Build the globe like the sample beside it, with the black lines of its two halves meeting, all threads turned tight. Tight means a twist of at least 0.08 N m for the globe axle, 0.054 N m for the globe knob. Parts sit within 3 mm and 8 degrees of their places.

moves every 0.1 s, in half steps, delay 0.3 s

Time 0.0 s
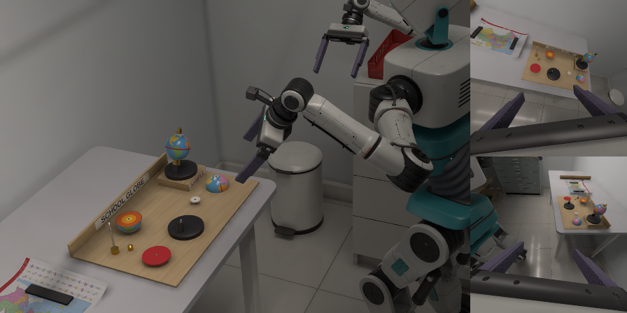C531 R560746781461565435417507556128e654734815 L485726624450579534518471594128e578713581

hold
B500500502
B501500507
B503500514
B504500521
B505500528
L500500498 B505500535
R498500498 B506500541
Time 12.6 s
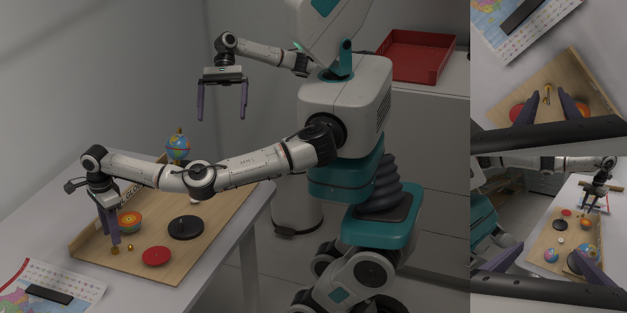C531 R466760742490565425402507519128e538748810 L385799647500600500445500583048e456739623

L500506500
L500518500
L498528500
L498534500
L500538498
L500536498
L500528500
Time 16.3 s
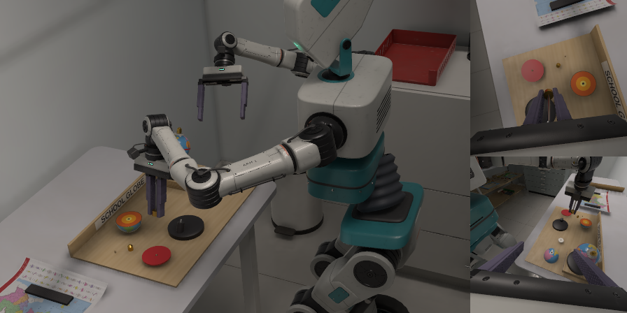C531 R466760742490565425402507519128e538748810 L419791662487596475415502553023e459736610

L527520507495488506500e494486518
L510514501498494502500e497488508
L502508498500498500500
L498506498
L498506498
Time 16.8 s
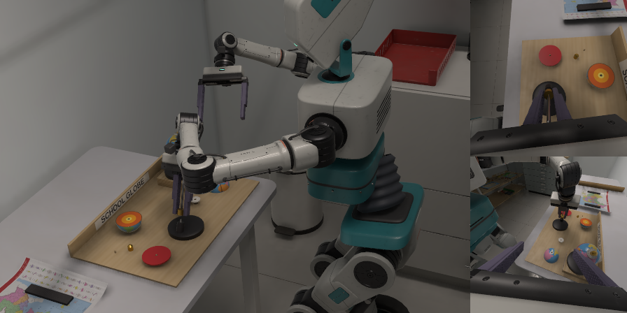C531 R466760742490565425402507519128e538748810 L434796666484592464407498536023e457729617

hold
hold
hold
L500504498
L498508496
L498508496
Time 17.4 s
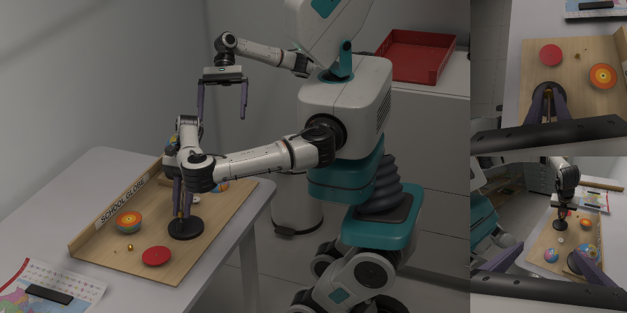C531 R466760742490565425402507519128e538748810 L434797666484592464407497535023e457729616

L498508496
L498510496
L498510496
L498506496
hold
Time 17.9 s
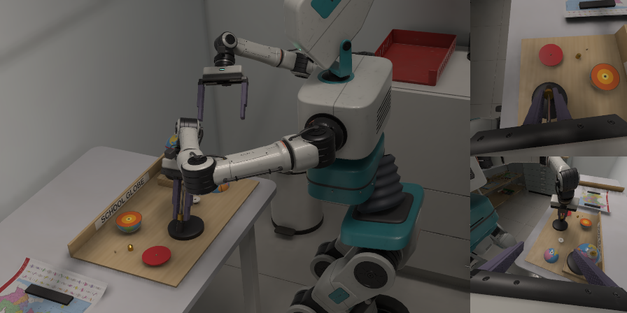C531 R466760742490565425402507519128e538748810 L434799665484592464407497536023e457730616

hold
L498502498492544481500
L498500500483590464500
L498500500480606458500
L498500500480608458500
L498500500480608456500e498482504
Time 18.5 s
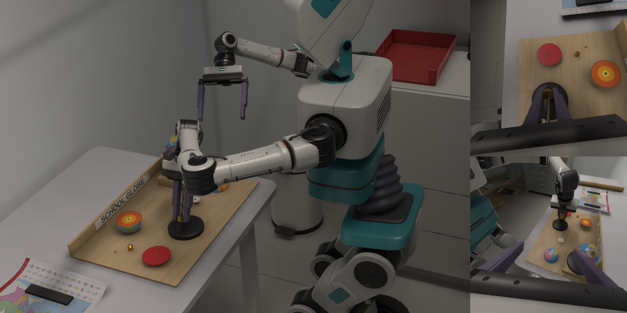C531 R466760742490565425402507519128e538748810 L433800665484592464418507556023e457730616

L498500502480608456500
L498500502482608458500
L498502502482608458500
L500502502482608456500
L500502502482608456500
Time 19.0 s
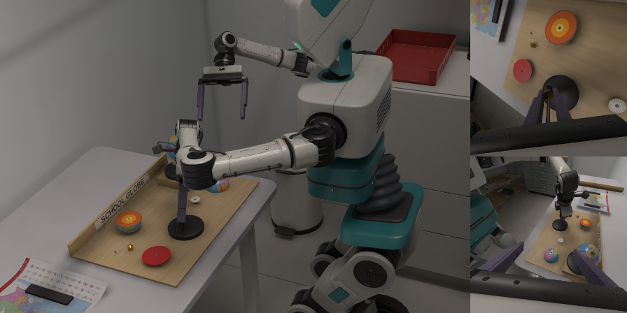C531 R466759742490565425402507519128e538748810 L433800665484592463502538593023e457727617

L500502502482608456500
L500502502482608456500
L502502502482608456500e500488504
L502502502482606456500
L502502502482606456500
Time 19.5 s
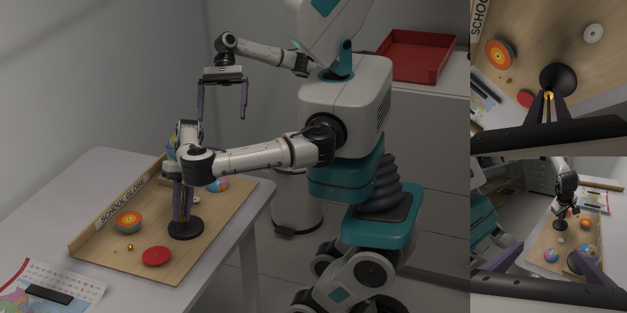C531 R466760742490565425402507519128e538748810 L433800665483591463590530533023e457725617

L502502502482608454500
L502502502480608454500
L502500500480606456500
L502500500480606456500e500488504
L502500500480608456500
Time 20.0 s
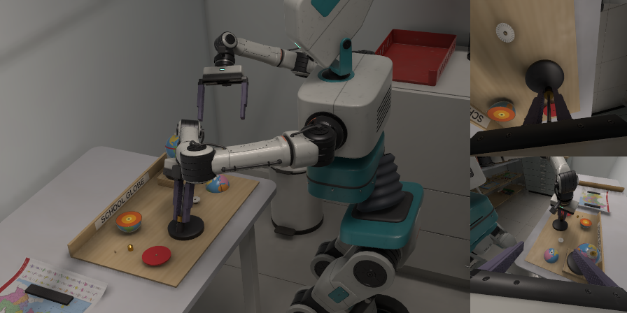C531 R466760742490565425402507519128e538748810 L434800665483592464576489436023e457722617

L502500500482608456500
L502500500482608456500
L502500500480608456500
L500500498482600460511
L500500498491564473500
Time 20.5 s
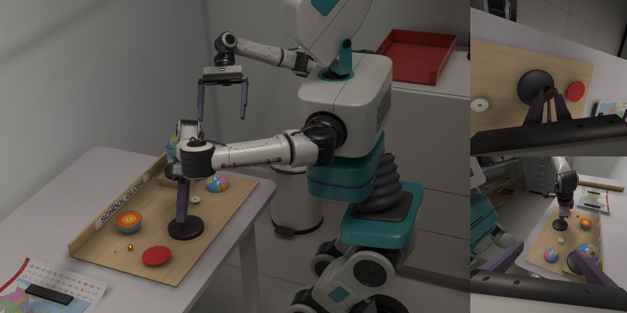C531 R466760742490565425402507519128e538747810 L434800665483592464476461411023e457720617

L502500500495526487500
L502500500498506496500
hold
hold
hold
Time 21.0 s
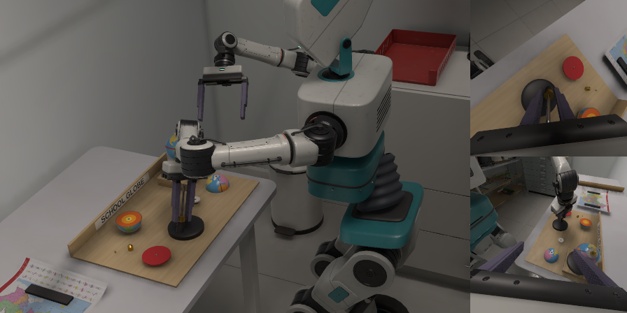C531 R466760742490565425402507519128e538747810 L434800665484592464416468456034e457719618

hold
L498500500510454519500e502496496
L498500500518410540500
L498498500520396544500
L500500502520394542500
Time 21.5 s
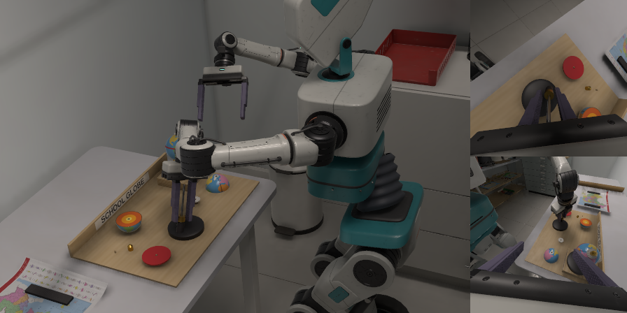C531 R466760742490565425402507519128e538747810 L434800665484592464419467452034e457719618

L500500500520392542500
L498500502522392542500
L498500502522392542500
L500500500520392542500e500500498
L500500500520392542500
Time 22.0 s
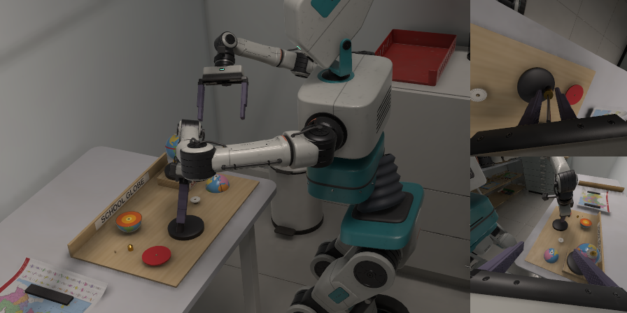C531 R466760742490565425402507519128e538748810 L433800665482592464513466407034e457721617

L500500500522392542500
L500500500522394542500
L500500500520394540500
L500500500520392540500
L500500500520392542500
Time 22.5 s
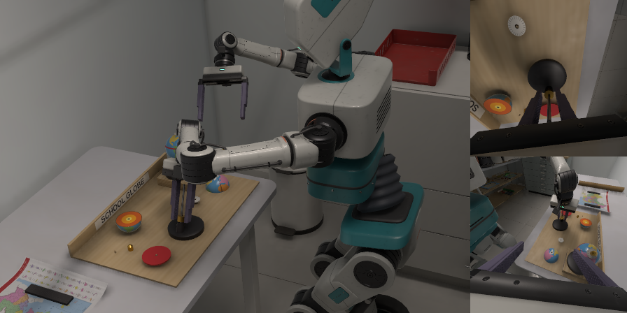C531 R466760742490565425402507519128e538748810 L433800665482592464594505465034e457723616

L500500500520392544500
L500500500522392542500e500506500
L502500500522394542500
L500500500520394542500
L500500500520392542500
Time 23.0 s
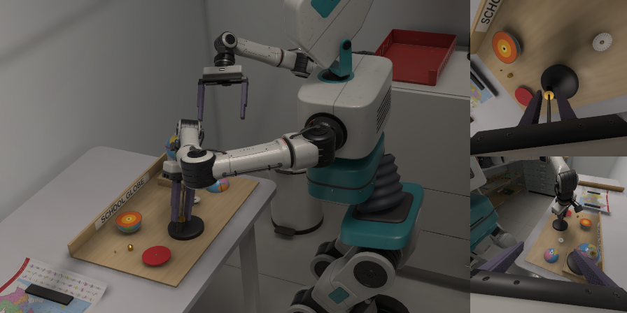C531 R466760742490565425402507519128e538748810 L433800665482592464568538563034e457726616

L500500500520392542500
L500500500520392542500e500508500
L500500500520392542500
L500500500520392542500
L500500500520400538466
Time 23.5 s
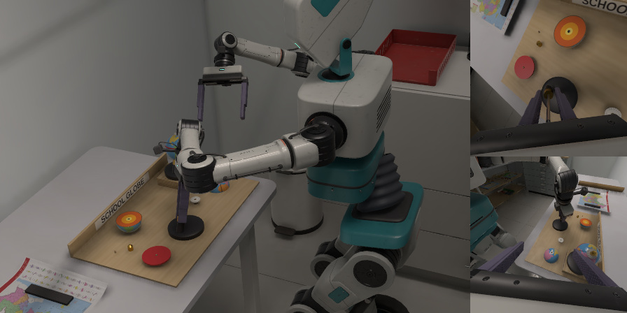C531 R466760742490565425402507519128e538748810 L433800665482592464466528590034e457729615

L500500500512438523500
L500500500503478508500
hold
L500500500
hold
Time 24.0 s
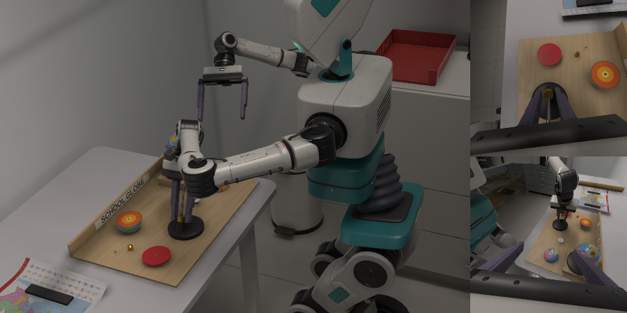C531 R466760742490565425402507519128e538748810 L433800665483592464408497538034e457732615

L500500500498508498500
L498500500492546483500
L498500500483588466500
L498500500480604460500e498480500
L498500500480608458500
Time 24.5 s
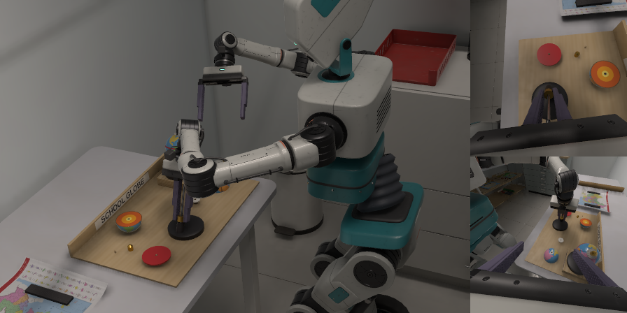C531 R466760742490565425402507519128e538748810 L433800665483592464410500544023e457732615

L498500500480608458500
L498500500480608458500
L498500500480608458500
L498500500480608458500
L498500500480608458500e500484500
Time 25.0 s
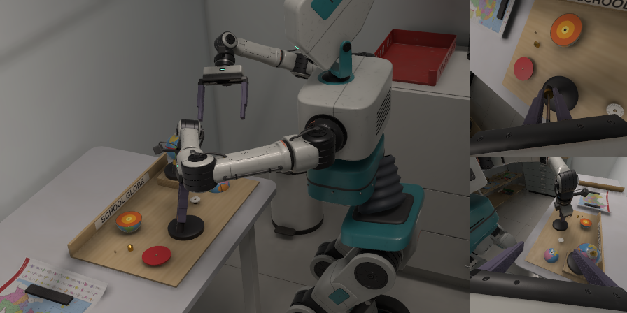C531 R466760742490565425402507519128e538749810 L433800665482592464494535593023e457728616

L498500500480606458500
L498500500480606458500
L498500500480608458500
L498500500480608458500
L498500500480608458500
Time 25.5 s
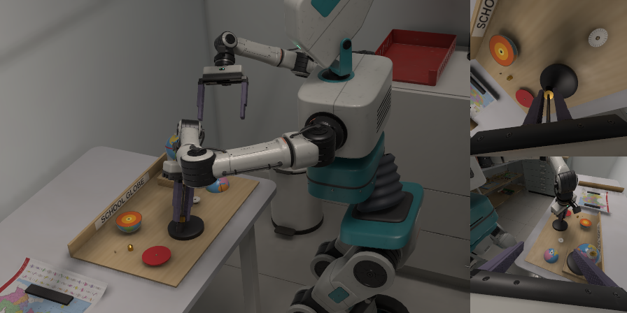C531 R466760742490565425402507519128e538748810 L433800665482592464586532540023e457725616

L498500500480608458500e499488506
L498500500480608458500
L498500500480608458500
L498500500478606458500
L498500500478606460500
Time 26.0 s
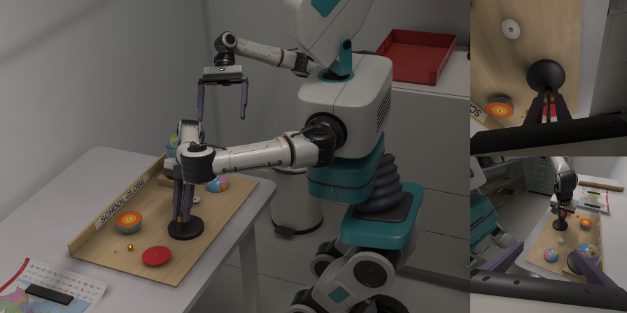C531 R466760742490565425402507519128e538748810 L433800665482592465581493441023e457723616

L498500500480608458500e499488506
L498500500480608458500
L498500500480608460500
L498500500480608460500
L498500500482602462511
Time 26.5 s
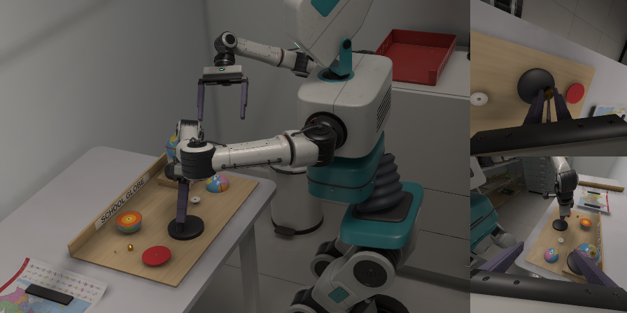C531 R466760742490565425402507519128e538748810 L433800665483592465484462409023e457720617

L498500500488566475500
L498500500495526489500
hold
hold
hold
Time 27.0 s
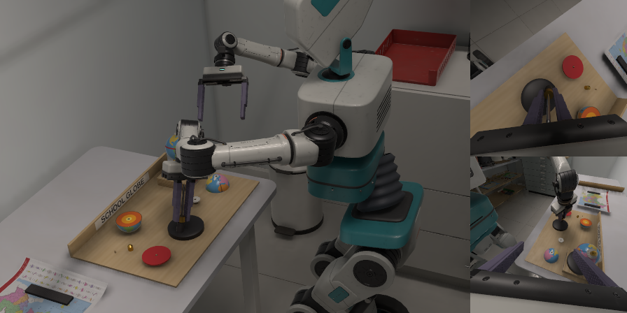C531 R466760742490565425402507519128e538748810 L433800665483592465415468458027e457719617

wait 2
L502500500508454519500
L502500500517410536500e500502502
L500500500520394542500
L500500500520392542500
L500500500522392542500
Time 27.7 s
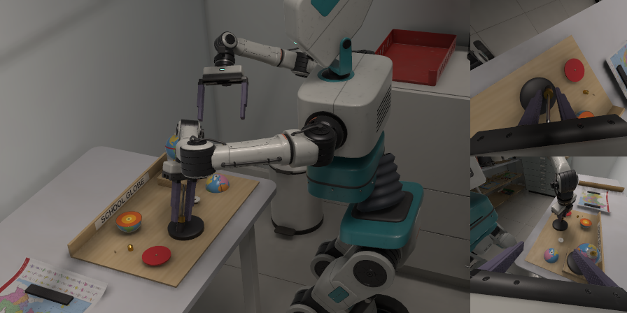C531 R466760742490565425402507519128e538748810 L433800665482592464438461431034e457719617

L500500500522392542500
L500500500520392540500e500504498
L500500500520394542500
L500500502520394542500
L500500500522392542500
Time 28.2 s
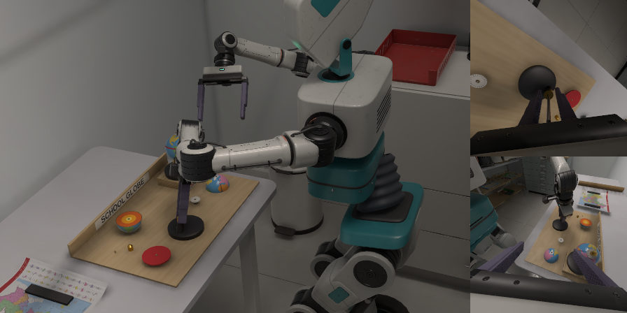C531 R466760742490565425402507519128e538748810 L433800665482592464532471410034e457721616

L500500500522392542500
L500500500520392542500
L500500500520392542500e500502498
L500500500520394542500
L500500500520394542500
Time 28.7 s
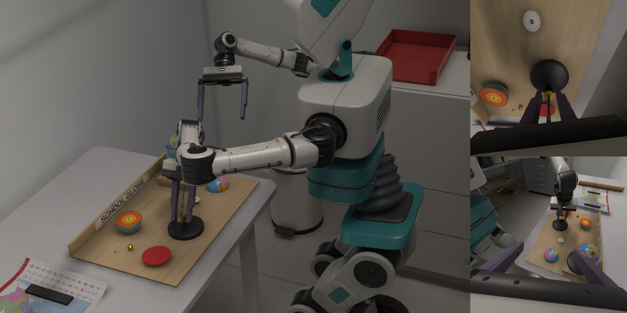C531 R466760742490565425402507519128e538748810 L433800665482592465598512483034e457724616

L500500500522392542500
L500500500522392542500
L500500500520392542500
L500500500520392542500
L500500500520392542500e500506500
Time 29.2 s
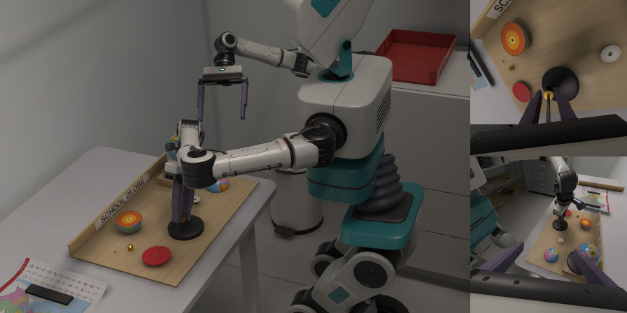C531 R466760742490565425402507519128e538748810 L433800665482592465553539575034e457726616

L500500498520392542500
L500500500518400540466
L500502500512438523500
L500502500505480509500
hold
